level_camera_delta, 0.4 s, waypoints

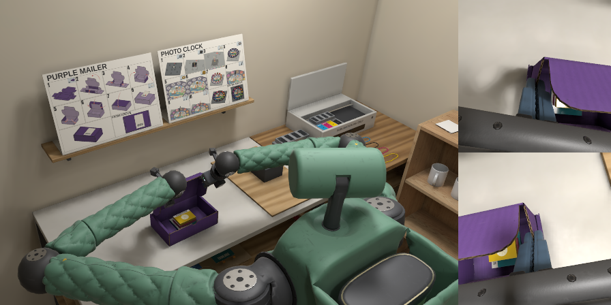R -43 1122 1472, -36 81 46, 78 -1 62, 2. L -215 1122 1350, -33 81 49, 85 2 53, 2. Base. Camera 1285, 2 55 84, 100 -4 0

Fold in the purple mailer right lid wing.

R515535471534513530498 L524536477540489522498 B500500500
